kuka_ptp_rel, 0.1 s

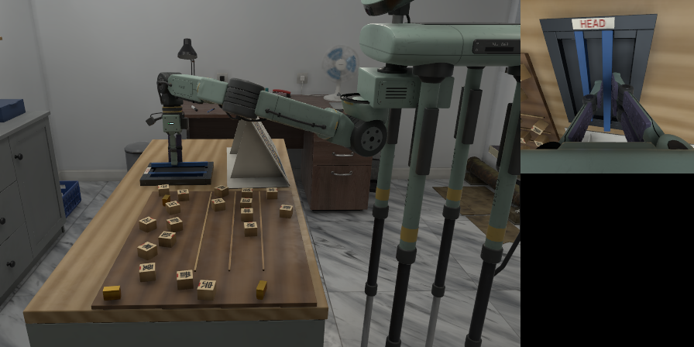R joints -20 110 98 75 74 96 -56, 795 -151 50, -1 16 -99, 4 -99 -16, 13. Torso joints 610. Base. Camera 519 1206 508, 0 -94 -35, -100 0 0

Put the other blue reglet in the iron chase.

PTP_REL {A1 0.07, A2 -0.16, A3 0.13, A4 -0.13, A5 0.13, A6 -0.13, A7 0.08}
GRIP(8.2)
